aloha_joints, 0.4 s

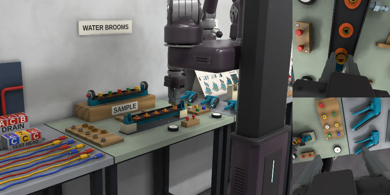R joints 28 28 17 110 0 24 -28, 377 -357 1076, 0 0 -100, 0 -100 0, 94. L joints -44 58 39 55 0 28 134, 383 -125 890, 1 0 -100, 100 0 1, 26. Torso joints 883. Base. Camera -739 1107 1298, 71 -66 -23, -68 -73 0
[-0.774, 1.015, 0.672, 0.964, -0.006, 0.484, 2.347, 0.27, 0.485, 0.491, 0.304, 1.919, -0.002, 0.427, -0.484, 1.00, 0.883, 0.000, 0.000, 0.000]

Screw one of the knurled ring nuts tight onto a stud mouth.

[-0.777, 1.033, 0.665, 0.950, -0.007, 0.486, 2.350, 0.00, 0.486, 0.492, 0.304, 1.918, -0.001, 0.428, -0.485, 1.00, 0.883, 0.000, 0.000, 0.000]
